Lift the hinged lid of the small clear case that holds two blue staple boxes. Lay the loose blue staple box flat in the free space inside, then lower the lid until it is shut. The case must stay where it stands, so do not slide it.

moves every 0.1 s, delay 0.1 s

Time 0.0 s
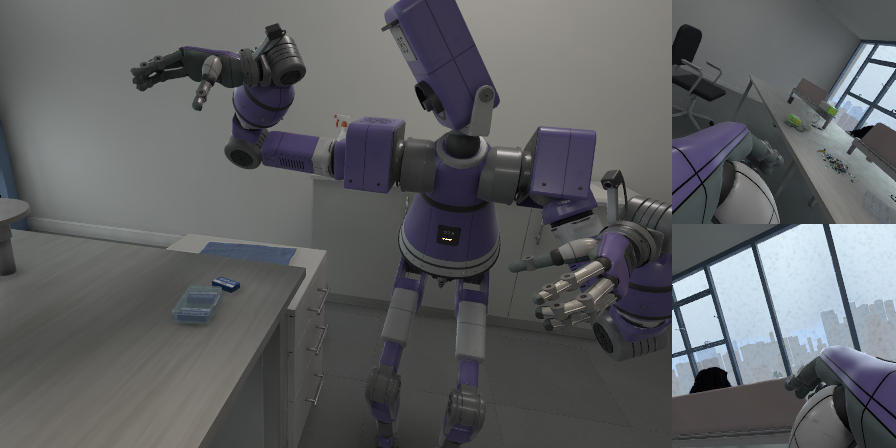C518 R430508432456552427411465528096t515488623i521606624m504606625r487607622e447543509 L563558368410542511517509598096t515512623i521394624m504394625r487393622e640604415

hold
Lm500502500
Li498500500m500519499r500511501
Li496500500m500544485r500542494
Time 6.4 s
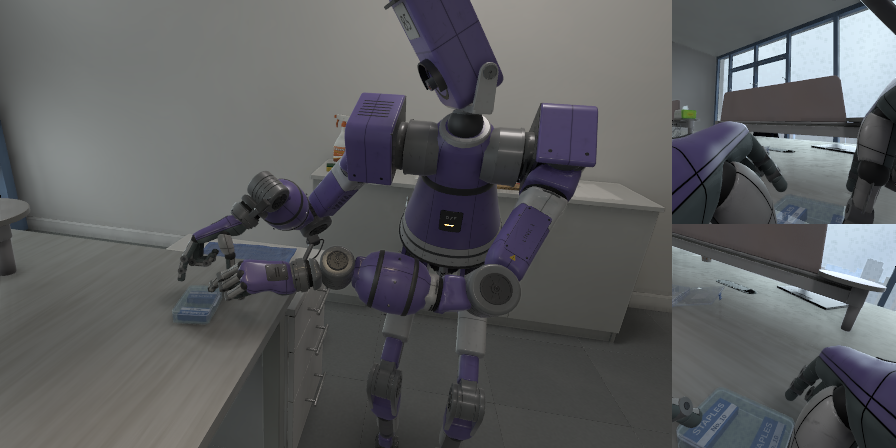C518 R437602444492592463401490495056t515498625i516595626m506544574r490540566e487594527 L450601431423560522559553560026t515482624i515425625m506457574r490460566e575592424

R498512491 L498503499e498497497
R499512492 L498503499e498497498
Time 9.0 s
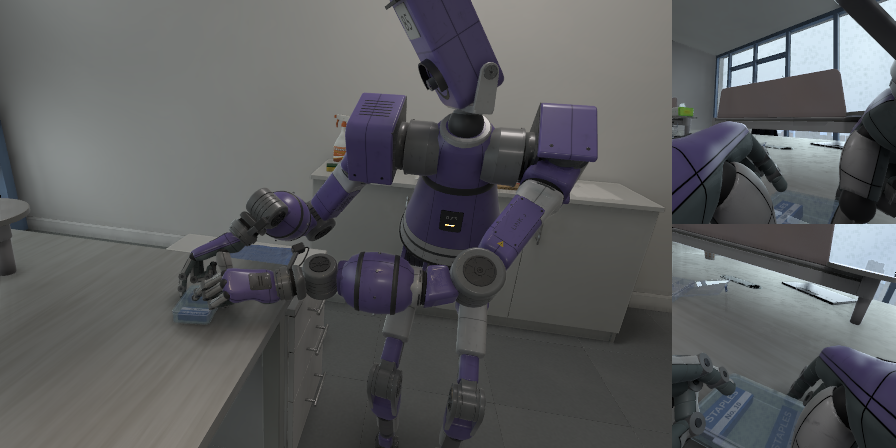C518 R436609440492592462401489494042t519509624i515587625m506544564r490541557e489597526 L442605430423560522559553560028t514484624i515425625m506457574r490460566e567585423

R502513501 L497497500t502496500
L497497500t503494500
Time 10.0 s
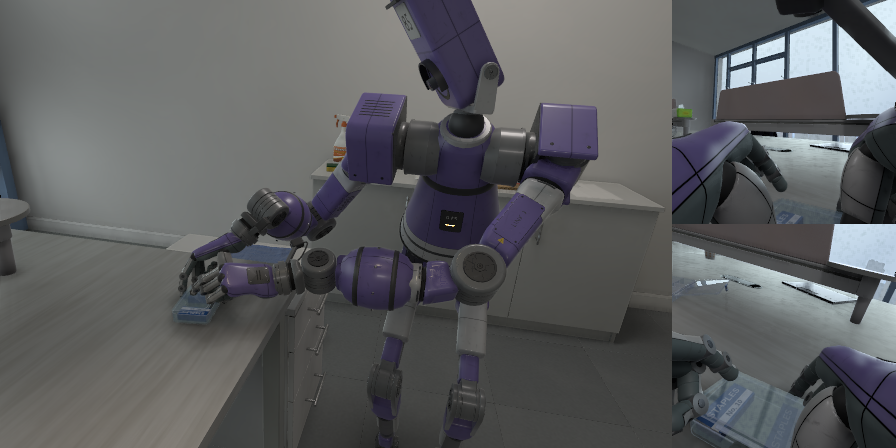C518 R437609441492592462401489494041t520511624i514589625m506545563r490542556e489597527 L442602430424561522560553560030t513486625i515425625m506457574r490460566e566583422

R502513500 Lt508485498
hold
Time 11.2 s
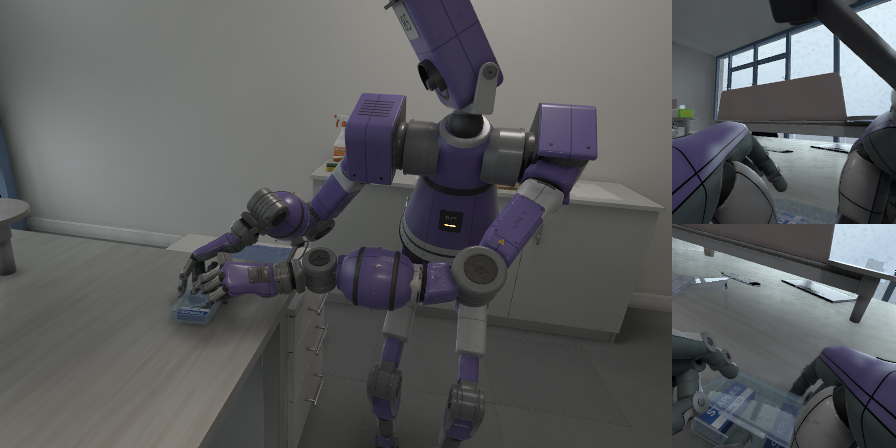C518 R437609441493593463401490495045t521509624i514593625m506545563r490542556e489597526 L442602430423560522559553560021t517477624i515425625m506457574r490460566e567583421

R501498504496501501500t496481500i501510500m500500506r500499505 L499499500
R501495507492502500500t495479498i501511499m500500506r500499505 L498497500500501500500
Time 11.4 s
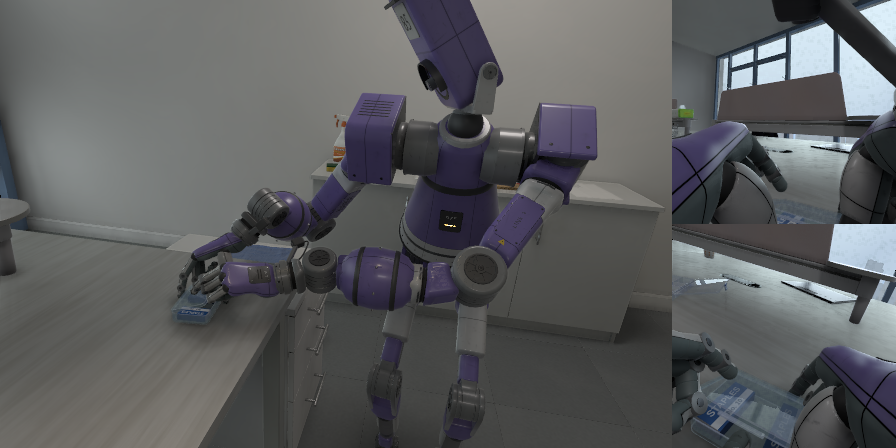C518 R437609441492592462401489495048t521507624i514595625m506544564r490542557e489597526 L442602430423560522559553560024t516480624i515425625m506457574r490460566e567583421

R502493510488503500500t494484496i501504500m500500506r500499506 L498495500500503500500
R501492511485503501500t498497499i501499500m500499505 L497492500500504500500
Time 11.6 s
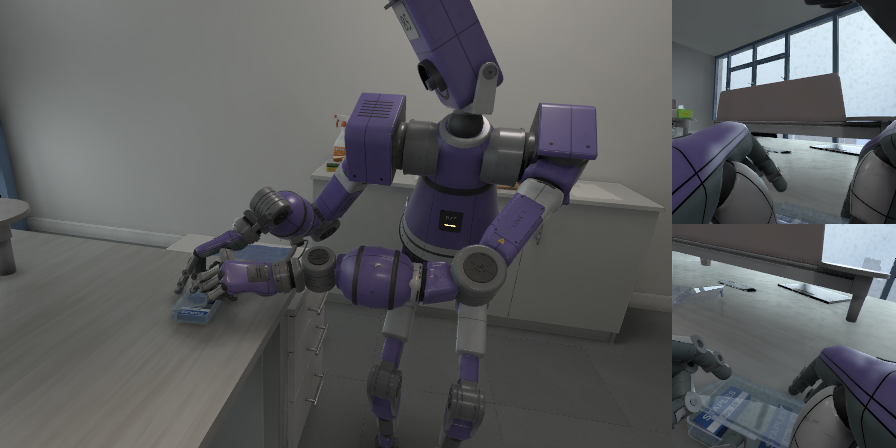C518 R437608442491589455401489497070t517489623i514605624m506544569r490541561e493597528 L441601430424560523560553560026t515481625i515425625m506457574r490460566e567583421

R500492510483502501500t499503501m500499504r500499503 L495489500500503500500
R498494508483502501500r500500502 L494487500500502500500
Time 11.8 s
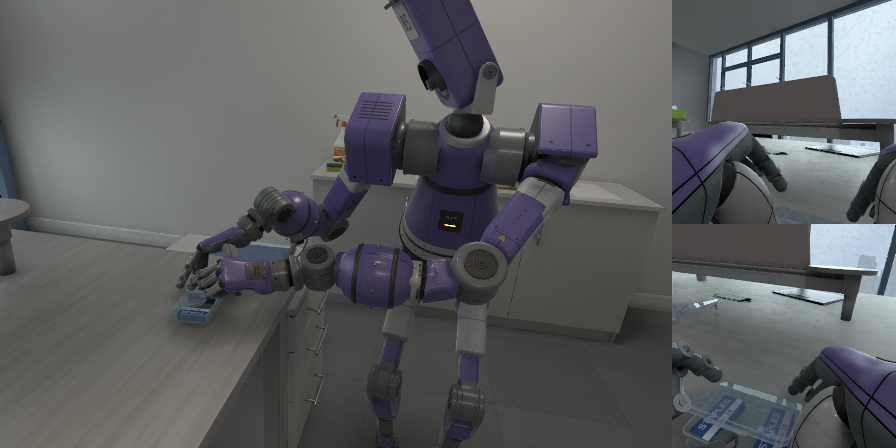C518 R437606444490583446401488501072t515486622i515603625m506543573r490540565e499598531 L441599430424560525562553558026t515482625i515425625m506457574r490460566e566581419

R497497505483501500500t500504501 L495489500
R495499503484500501500t500502501 L499492499
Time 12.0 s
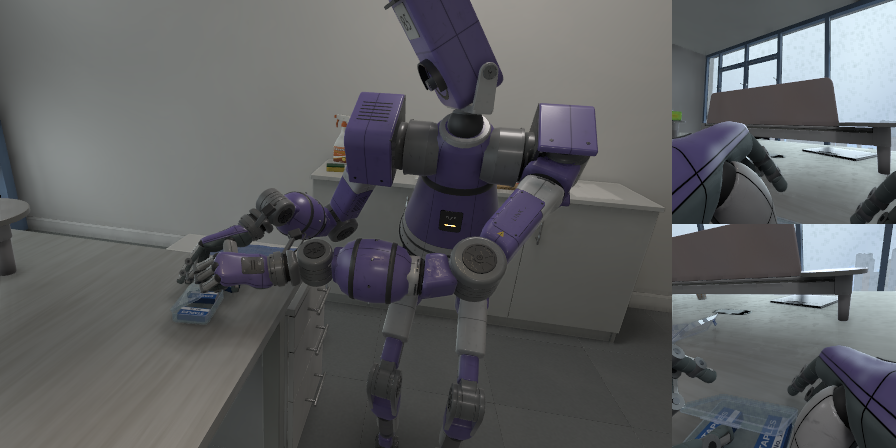C518 R437604445489576436401488504068t515490623i515602624m506543574r490540566e506599533 L439596430425560526562553557026t515481625i515425625m506457574r490460566e565578419

R492499502486500501500 L504494499e503495492
R488499502488500501500 L511495497
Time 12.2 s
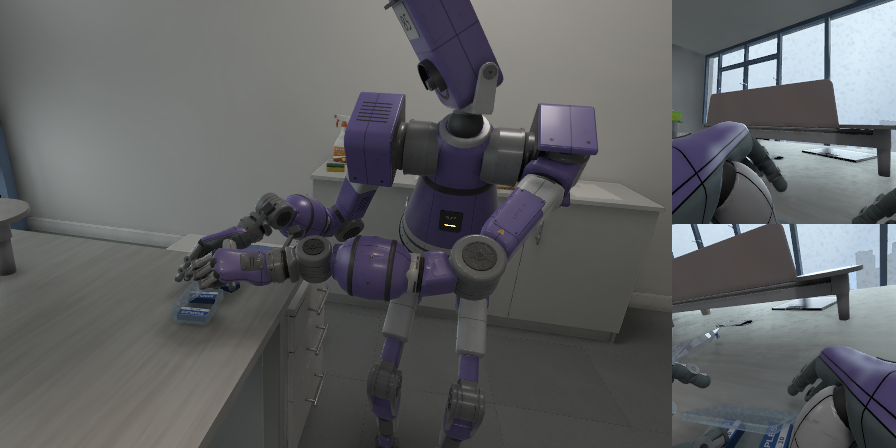C518 R436604446488567427401488505067t515491624i515602624m506543574r490540566e510599535 L440594430425560526562553557026t515481625i515425625m506457574r490460566e564577418

R483499502490500500500 L516494494
R480498501493501500500 L517494494
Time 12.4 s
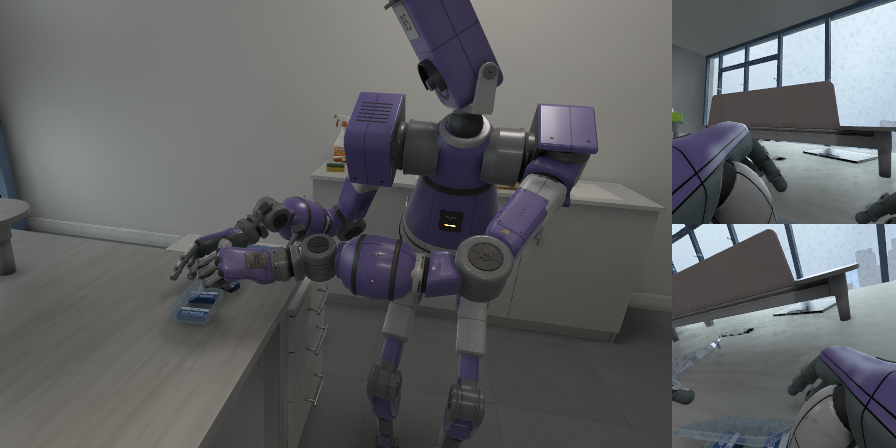C518 R433603446488561422401488506067t515491624i515602624m506543574r490540566e512599535 L442593429425560526562553557026t515481625i515425625m506457574r490460566e566576415

R480495500495500500500 L513496495
R483490500497500500500e483494503 L507498497
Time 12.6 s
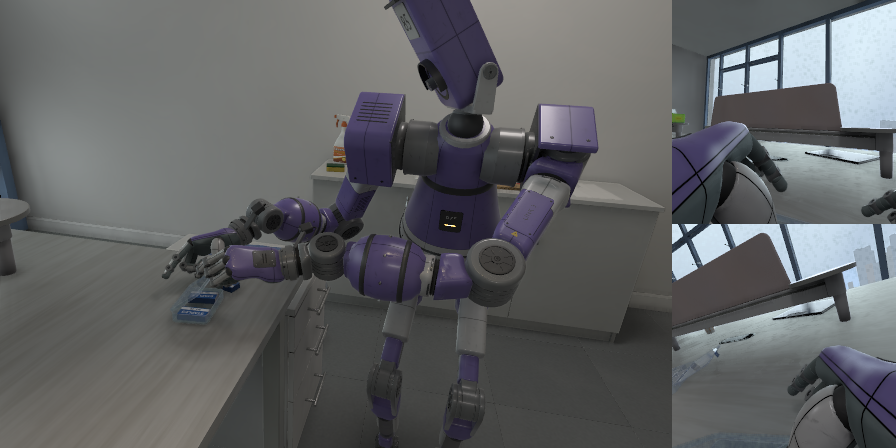C518 R429603446488558420401488506067t515491624i515602624m506543574r490540566e510599535 L445592428425560526562553557026t515481625i515425625m506457574r490460566e570576412

R485485501 L503499499
R485484501
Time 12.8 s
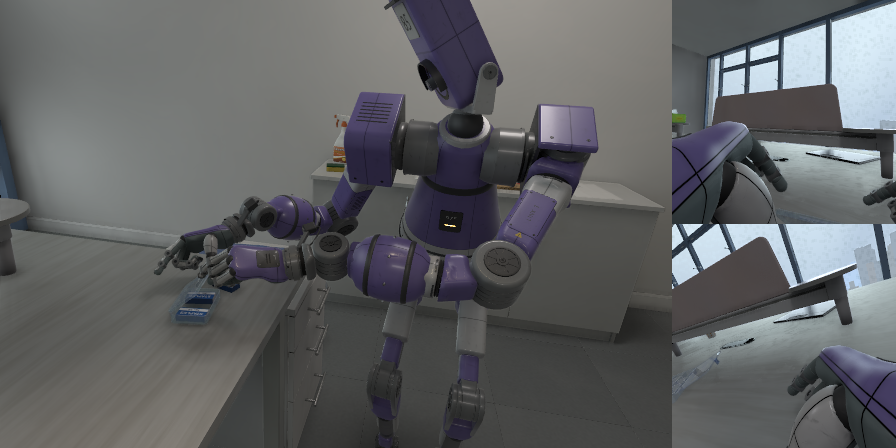C518 R425601446488556418401488506067t515491624i515602624m506543574r490540566e506598536 L447592427425560526562553557026t515481625i515425625m506457574r490460566e571576410

R483485501
R481488501
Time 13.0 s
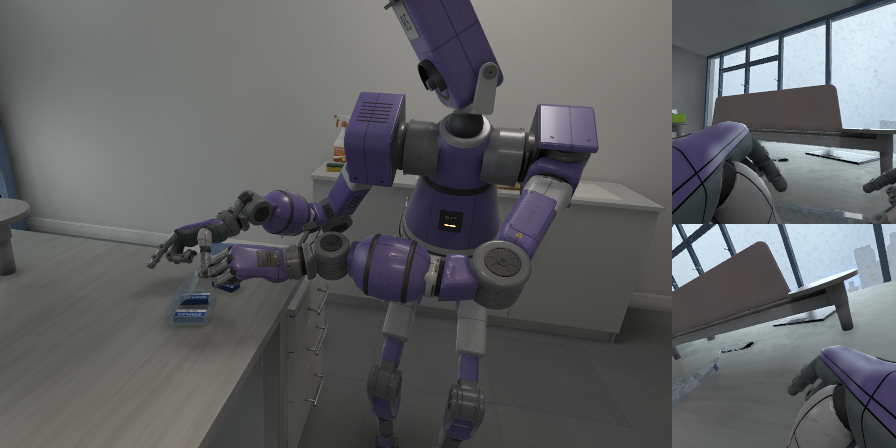C518 R421596446488556418401488507067t515491624i515602624m506543574r490540566e502596536 L447591427425560526562553557026t515481625i515425625m506457574r490460566e571576410

R480491501
R483495501
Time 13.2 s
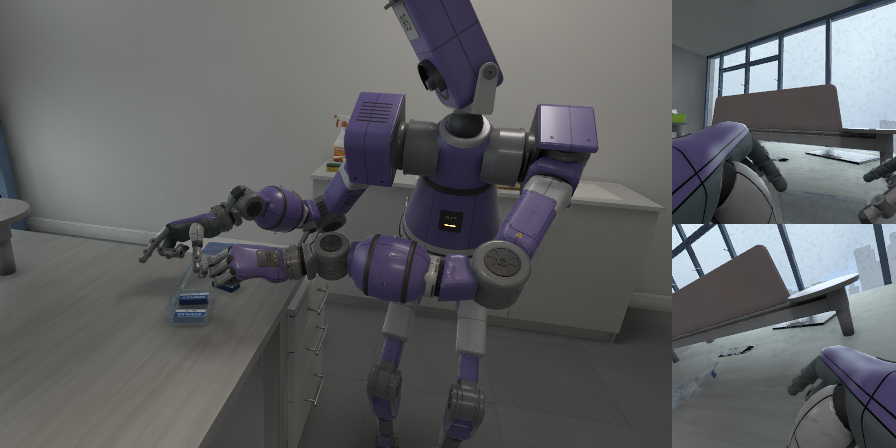C518 R417594446488556418401489506067t515491624i515602624m506543574r490540566e498594536 L447591427425560526562553557026t515481625i515425625m506457574r490460566e571576410

R488498501
R493499501
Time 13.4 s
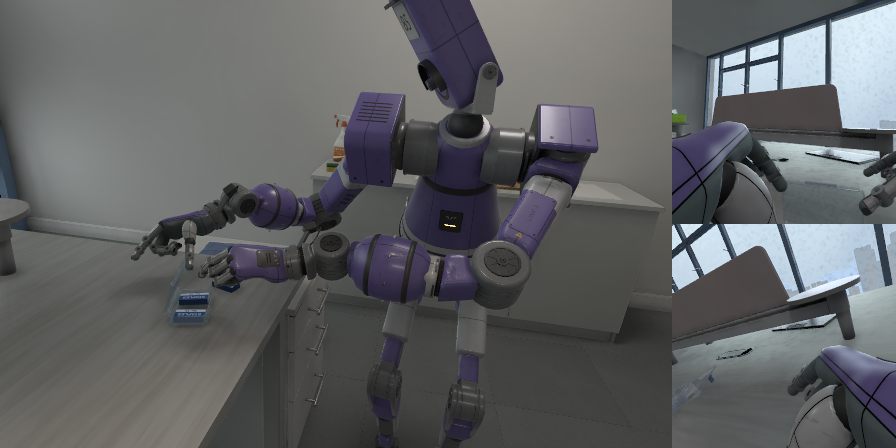C518 R414593447488556418401489506067t515491624i515602624m506543574r490540566e495593536 L447591427425560526562553557026t515481625i515425625m506457574r490460566e571576410

R497499500499500501500
R499500500
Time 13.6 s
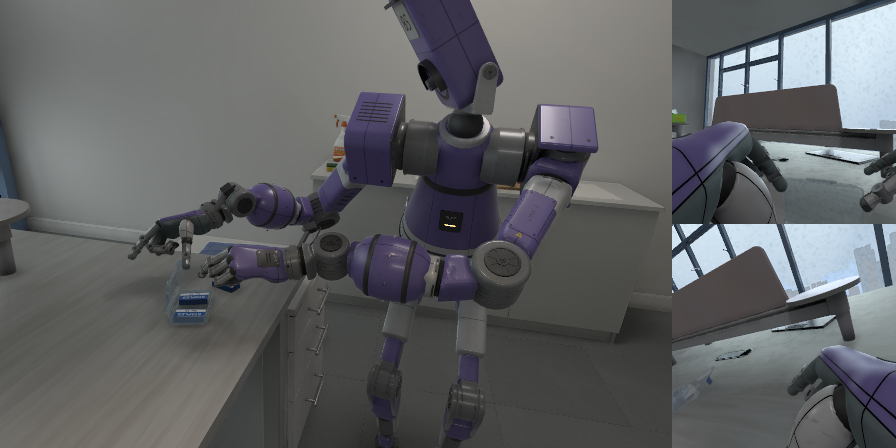C518 R412593447488556418401488507067t515491624i515602624m506543574r490540566e493592536 L447591427425560526562553557026t515481625i515425625m506457574r490460566e571576410

R500501500500500500500
hold
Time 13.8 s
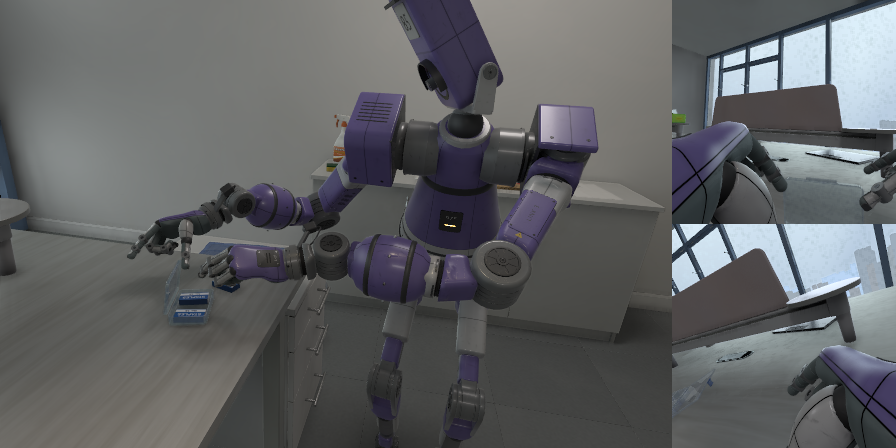C518 R412593447488555418401488507067t515491624i515602624m506543574r490540566e494593536 L447591427425560526562553557026t515481625i515425625m506457574r490460566e571576410

hold
R503499501500501500500 L506498496
R507497501500503500500 L514495492
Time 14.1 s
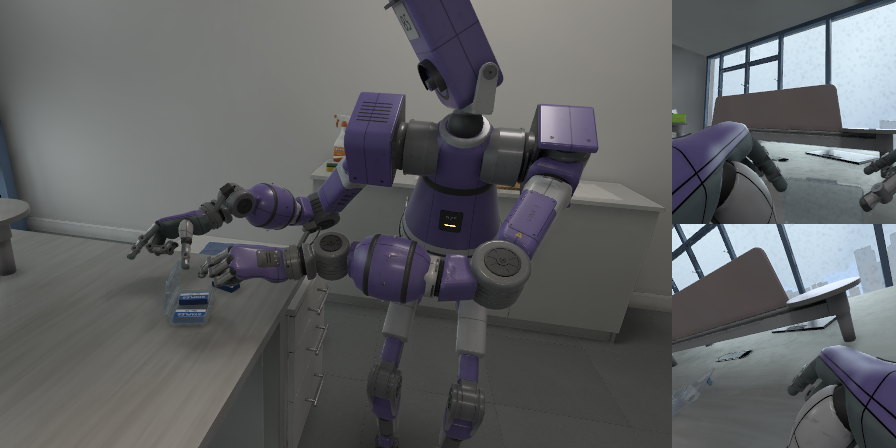C518 R412593447488556418401488507067t515491624i515602624m506543574r490540566e493592536 L447591427425560526562553557026t515481625i515425625m506457574r490460566e571576410

R511496502500507499500 L525492486e523495480
R513497503500511499500 L533491482e531493475
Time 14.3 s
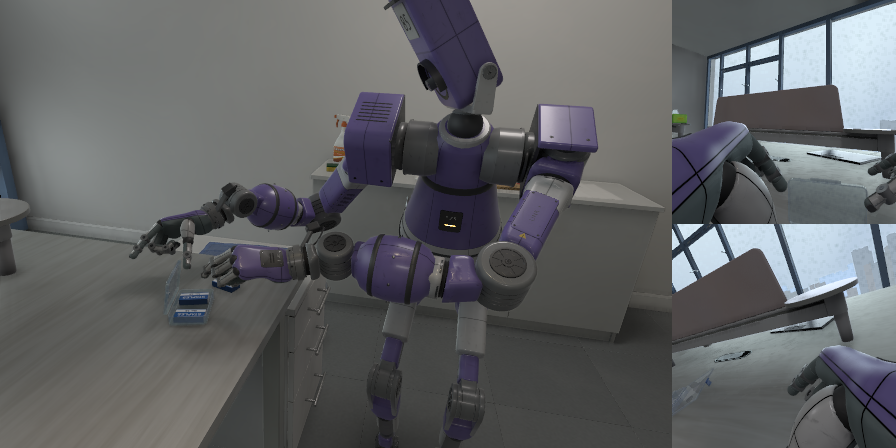C518 R413593447487556418401488508067t515491624i515602624m506543574r490540566e495594535 L449591426425560526562553557026t515481625i515425625m506457574r490460566e574576408

R513498503500515499500 L538492478e538492474
R512499503500518498500t500503500i500493501 L541492475e541492476
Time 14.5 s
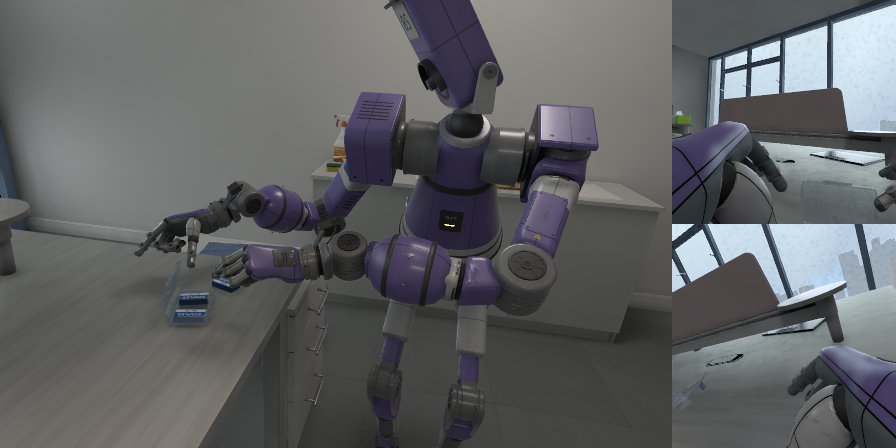C518 R416592448481556419402489516067t515491624i515602624m506543574r490540566e499597532 L457589422424560526562553557026t515481625i515425625m506457574r490460566e580575403

R512499501499518498500t500508500i500488501 L541493474e543492479
R512500500499518498500t500512500i500485501e517519468 L541494474e543491482
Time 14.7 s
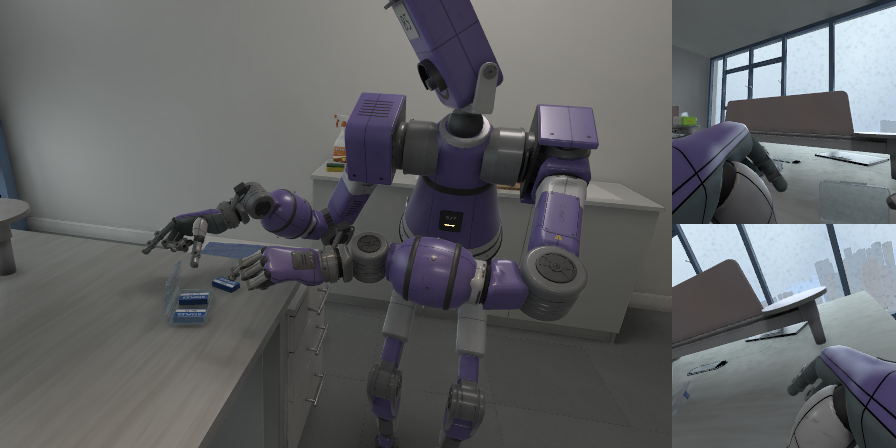C518 R418591449473556421404490526067t515491624i515602624m506543574r490540566e504603526 L463587418424560525562553557026t515481625i515425625m506457574r490460566e589573397

R512501499500519498500t500512500i500487500e512514471 L541495473e544490485
R511501499500519498500t500512500i500488500e506510476 L541496473e544489488
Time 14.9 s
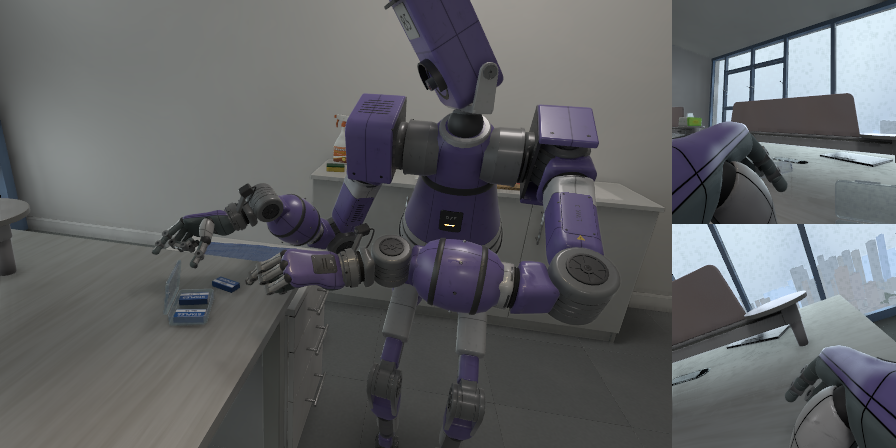C518 R421591449462556426409492541053t515499624i515591625m506543574r490540566e508607519 L474586411424560526562553557026t515481625i515425625m506457574r490460566e598571393

R511502498500519498500t500513500i500489500e502507479 L541498473e544489491
R511502498500519498500t500512500i500495500e498505479 L540498473e543488494
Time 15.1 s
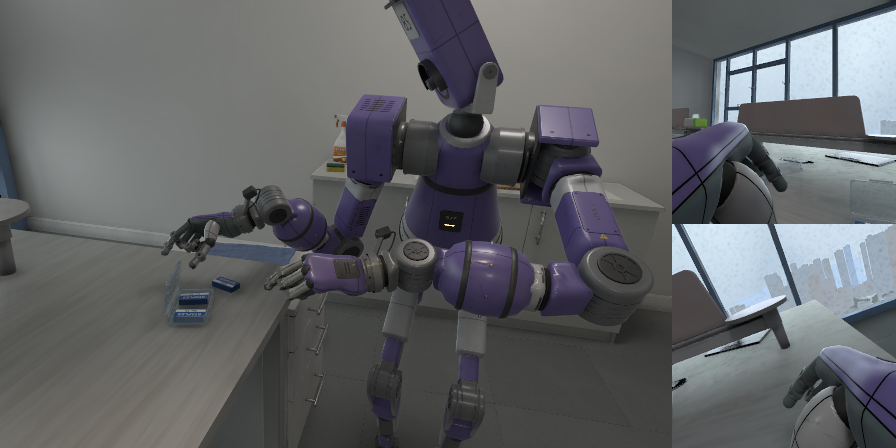C518 R422591449454556431414493551044t515504624i515585625m506543574r490540566e509609514 L481585406424560525562553557026t515481625i515425625m506457574r490460566e608569391

R511502497500518498500t500503500e496504478 L537497476e539488497
R511503496500519498500t501506499i501491499m500500499r500500499e499505472 L534498478e535489499
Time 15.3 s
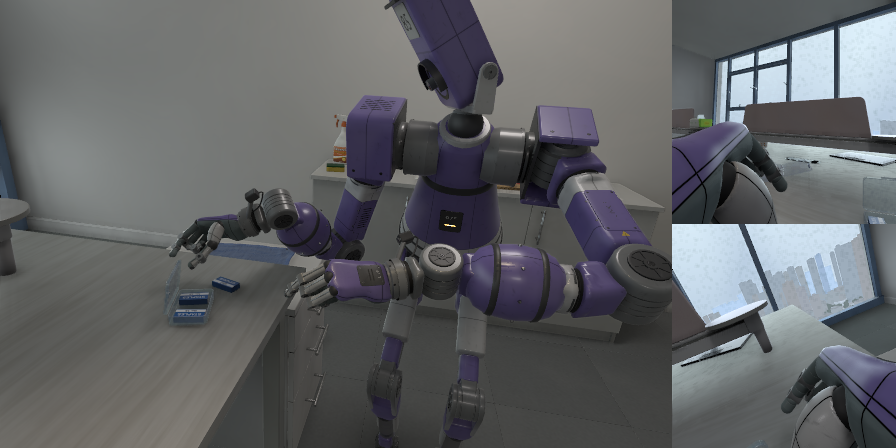C518 R425592449444557439424495565031t515514624i515577625m506543574r490540566e509610510 L492584399424560526562553557026t515481625i515425625m506457574r490460566e617567389

R510503496500518498500t500499500i500498500m500500501r501500500e503506467 L523498485e523492500
R510503496500519498500t500502500i500497500r501500500e505505463 L514499490e514494500
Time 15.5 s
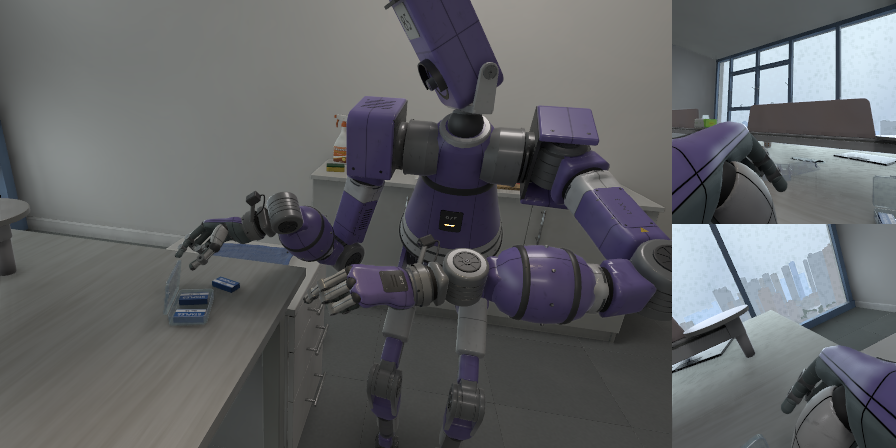C518 R426592448439557445431496572030t515515624i515577625m506543574r490540566e509611504 L498584395424560526562553557026t515481625i515425625m506457574r490460566e625565389

R510504496500519498500t501512498i501490498m500500498r500500498e505503464 L506500496
R510505495500519498500t500502500i500501500m500501500r499500500
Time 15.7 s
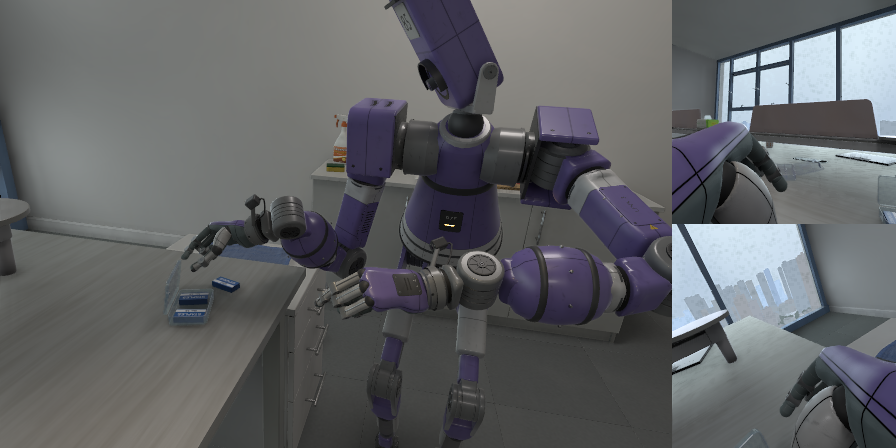C518 R429593448431558456445497583027t515517624i516574625m506543574r491540566e510613497 L502583392424560526562553557026t515481625i515425625m506457574r490460566e628563389

R509505495500518498500 L500500500
R508505495500518498500i499507501
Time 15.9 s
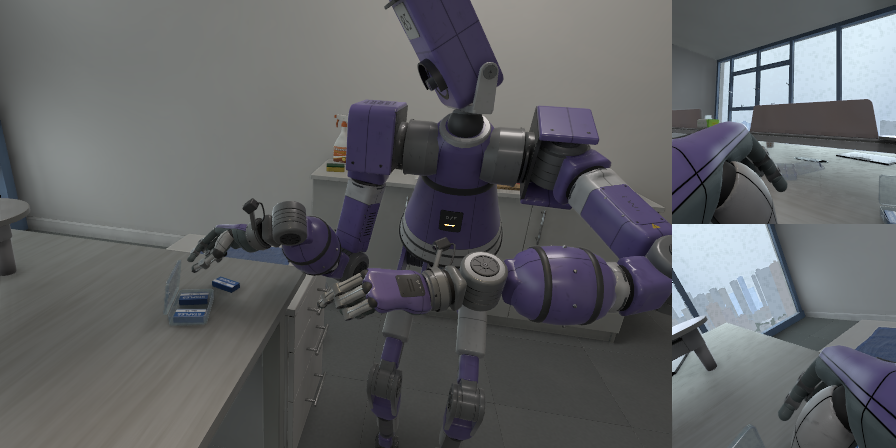C518 R431594447427559466457498590017t516524623i516568624m506543573r490540565e511613489 L503583392425560526562553557026t515481625i515425625m506457574r490460566e629563389

R508505495499518498500
R508505496499519498500
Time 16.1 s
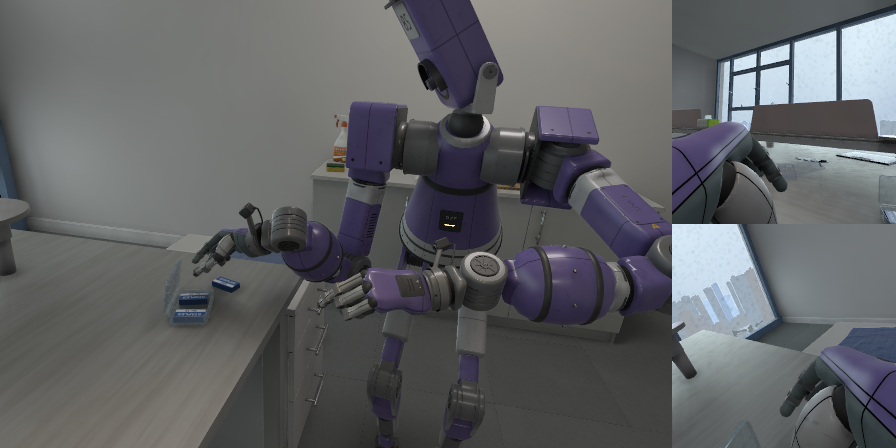C518 R433595447424560477470499595025t515519624i516574625m506544574r490540566e512613482 L503583392425560526562553557026t515481625i515425625m506457574r490460566e629563389

R508506496500519498500
R508506496500519498500
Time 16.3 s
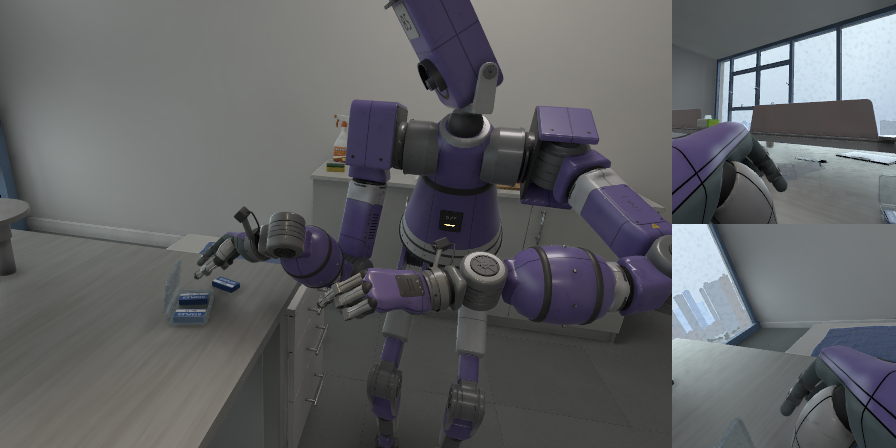C518 R434596446422561487483500599026t515519624i515574625m506544574r490540566e513612475 L503583392425560526562553557026t515481625i515425625m506457574r490460566e629563389

R507506496499518497500
R506506497499518497500e505490470
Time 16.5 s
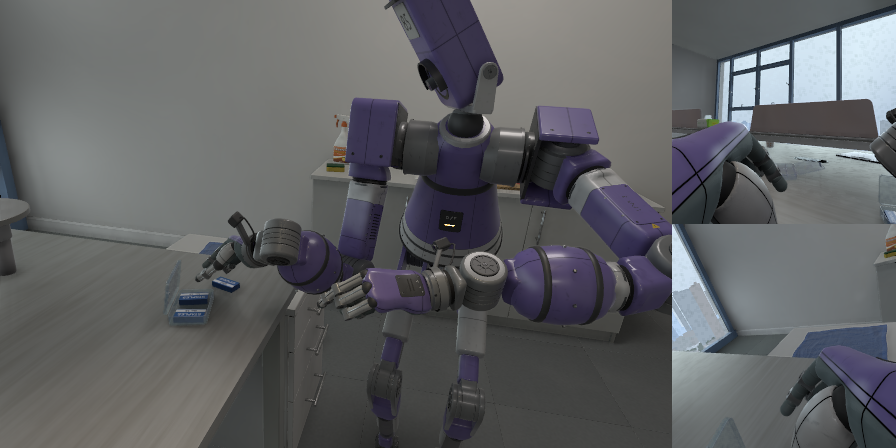C518 R436598446422562498498500600026t515519624i515575625m506544574r490540566e513610469 L503583392425560526562553557026t515481625i515425625m506457574r490460566e629563389

R506507497500518498500e511488467
R507508497500519498500e513486465
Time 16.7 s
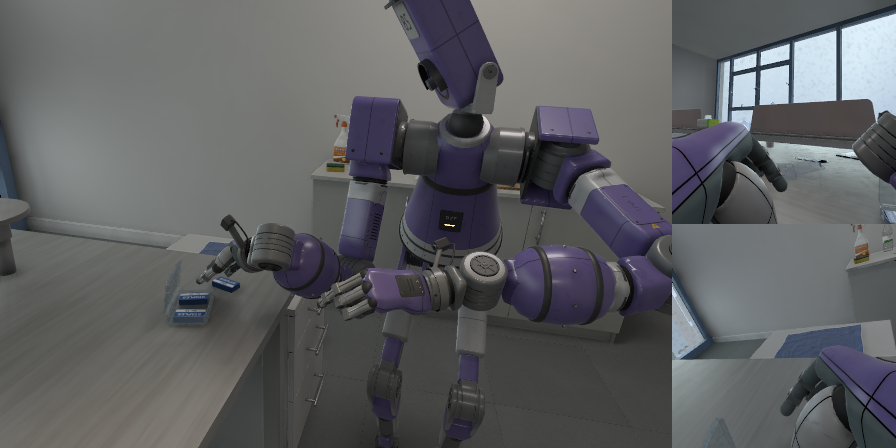C518 R438599445423564508511501599026t515519624i515575625m506544574r490540566e514608463 L503583392425560526562553557026t515481625i515425625m506457574r490460566e629563389

R506507498500518498500e511484466
R505507498500517498500e508482469
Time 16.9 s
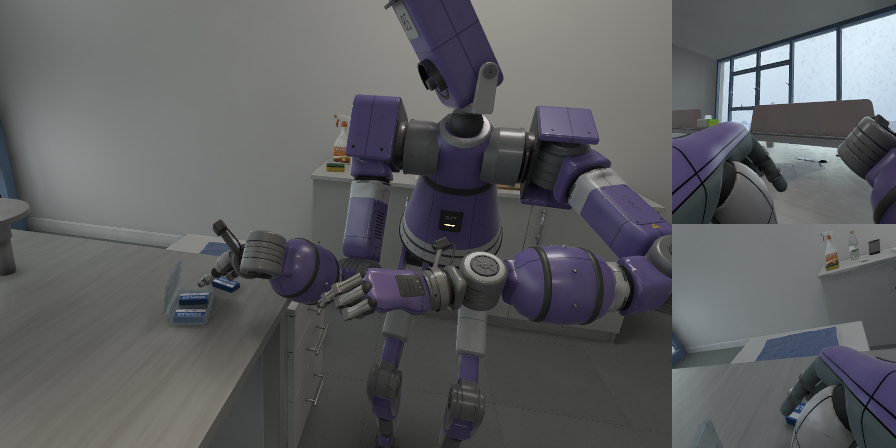C518 R439601445426565519525501597026t515519624i515575625m506544574r490540566e517605455 L503583392425560526562553557026t515481625i515425625m506457574r490460566e629563389

R504509498500515499500e505484475
R504510499500511499500e504489483
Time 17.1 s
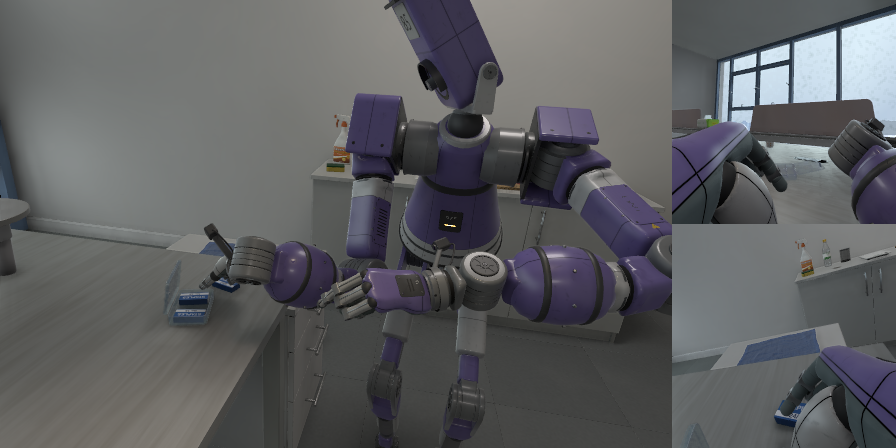C518 R440602445430566528537500593026t515519624i515575625m506544574r490540566e519601449 L503583392425560526562553557026t515481625i515425625m506457574r490460566e629563389

R504509500499506499500e504495492
R505507501
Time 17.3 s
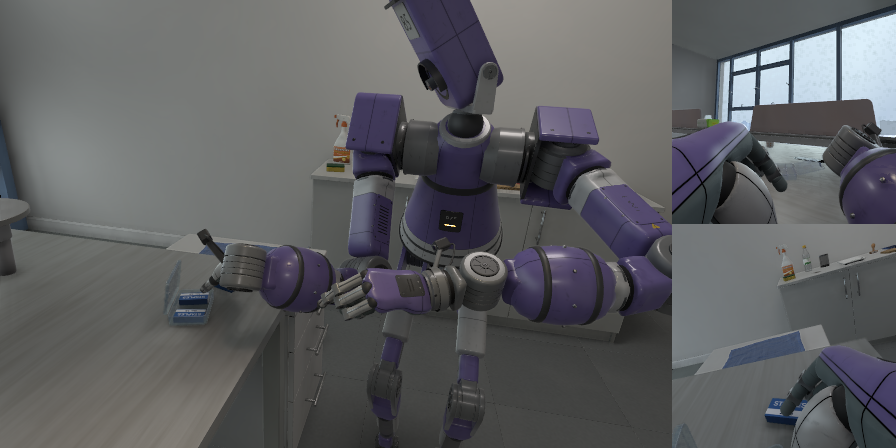C518 R441605445433566534545500589026t515519624i515575625m506544574r490540566e519599445 L503583392425560526562553557026t515481625i515425625m506457574r490460566e629563389

R506504501500501500500
R507502501
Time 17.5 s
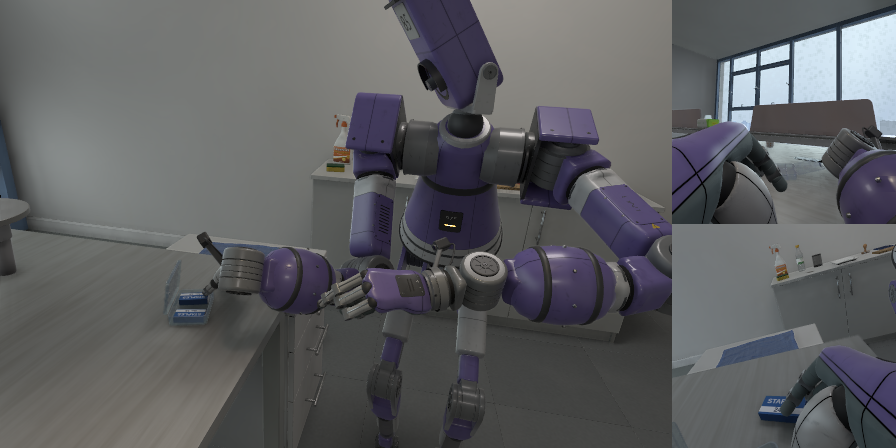C518 R443606445434567535547500588026t515519624i515575625m506544574r490540566e520599444 L503583392425560526562553557026t515481625i515425625m506457574r490460566e629563389

R508501501
R508501501
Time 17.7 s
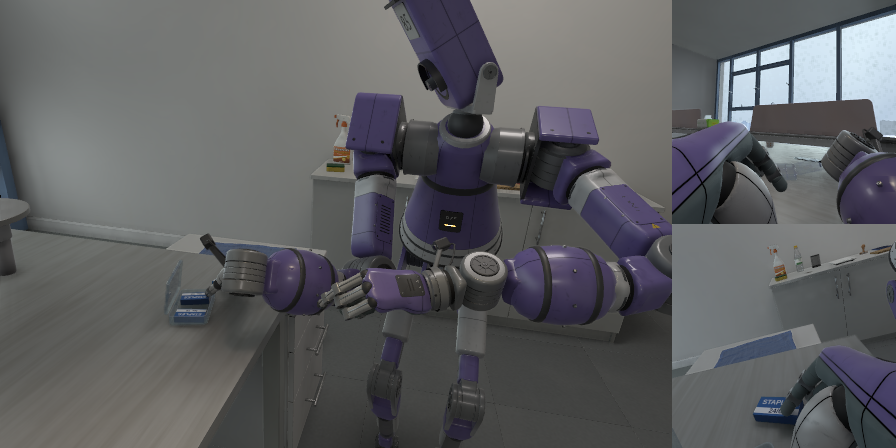C518 R444607445434566535548500588026t516518624i515575625m506544574r490540566e521599445 L503583392425560526562553557026t515481625i515425625m506457574r490460566e629563389

R506500501
R504500501t498500500
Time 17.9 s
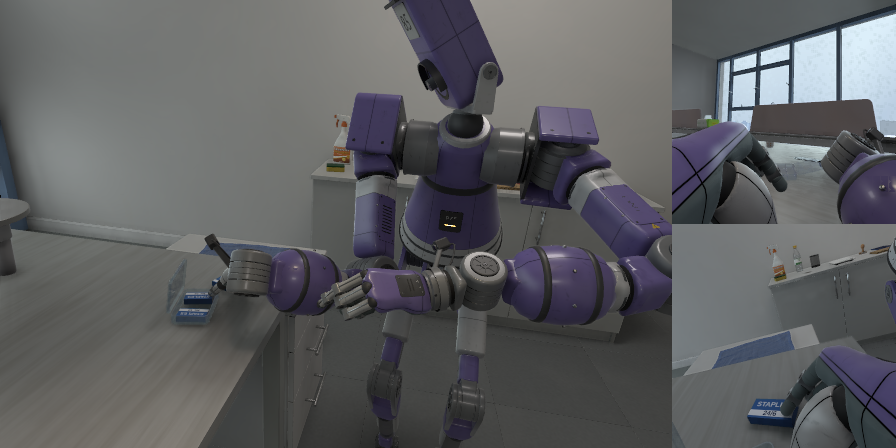C518 R446607446434566535548500588026t516518624i515575625m506544574r490540566e523599445 L503583392425560526562553557026t515481625i515425625m506457574r490460566e629563389

hold
hold
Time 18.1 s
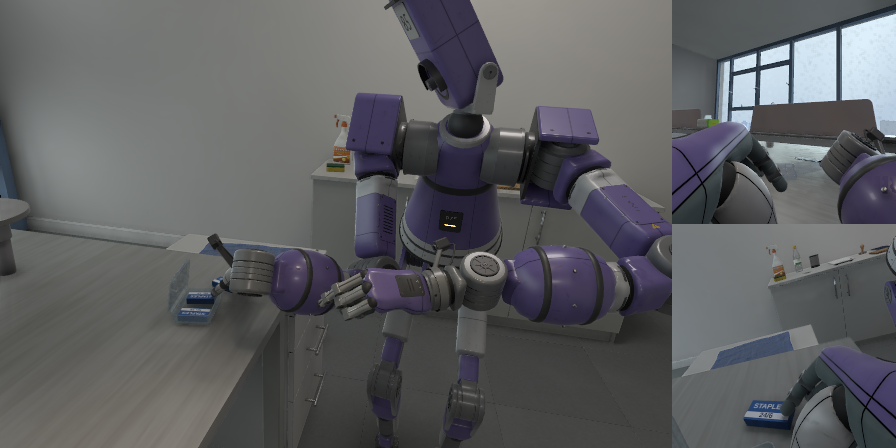C518 R446607446434567535548500588026t516518624i515575625m506544574r490540566e524599445 L503583392425560526562553557026t515481625i515425625m506457574r490460566e629563389

Rt498501500
hold
Rt498503500i500498500
R500498500t499504500i500497500
R500496501t500509499i501492499m500499497r500500498e502497497
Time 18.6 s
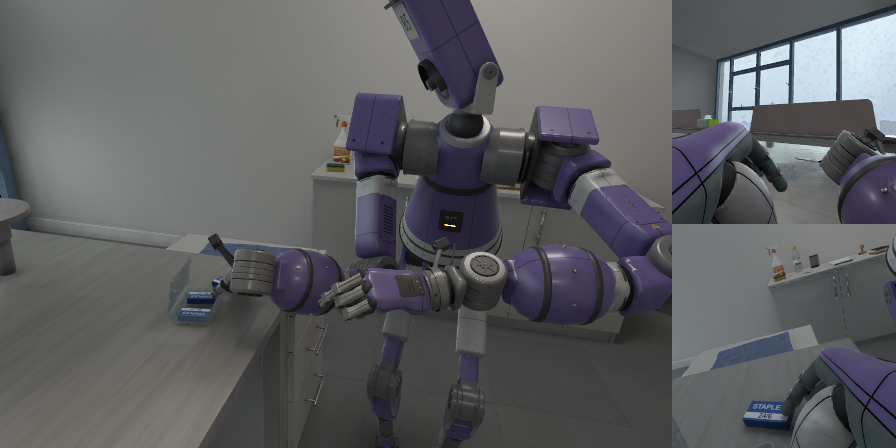C518 R447607446434567535548500588026t516518625i515574625m506544574r490540566e524599445 L503583392425560526562553557026t515481625i515425625m506457574r490460566e629563389

R499494504500500499500t500512498i501489498m500500497r500500497
R500493508t500499500i500502500m500500501r500500501
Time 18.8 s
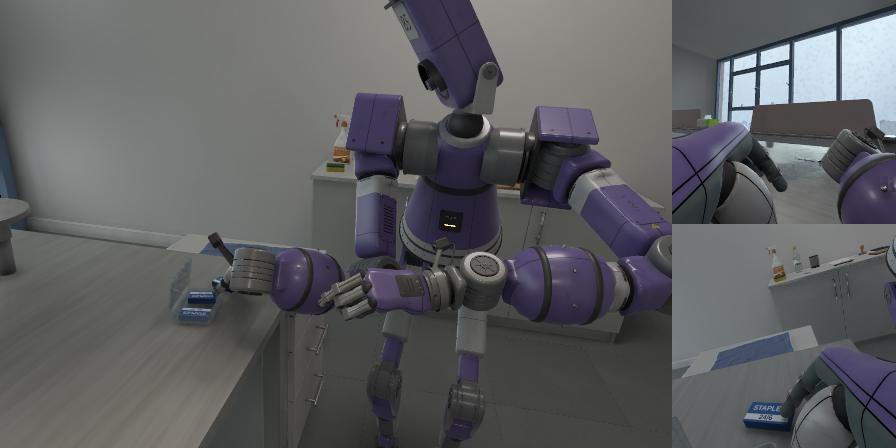C518 R447606446434567535548500588021t515522624i516571625m506544574r490540565e524599445 L503583392425560526562553557026t515481625i515425625m506457574r490460566e629563389

R501495515499500498500i499506501m500500502
R502499519498500497500
